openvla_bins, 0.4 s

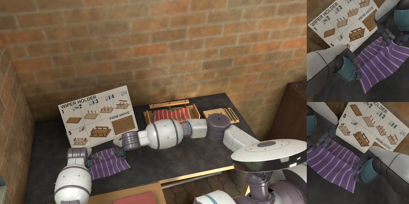R -179 301 1538, 1 77 63, -46 -56 69, 16, tips 21 40 154, 30 76 154, 6 77 155. L -349 346 1490, 0 77 64, 20 62 -76, 16, tips 21 -40 153, 30 -76 155, 5 -76 155. Base. Camera 1261, -1 -77 -63

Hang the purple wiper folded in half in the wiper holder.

136 145 124 127 129 129 35 128 128 128 128 128 128 128 128 128 134 147 121 127 130 128 34 128 128 128 128 128 128 128 128 128 128 128 128
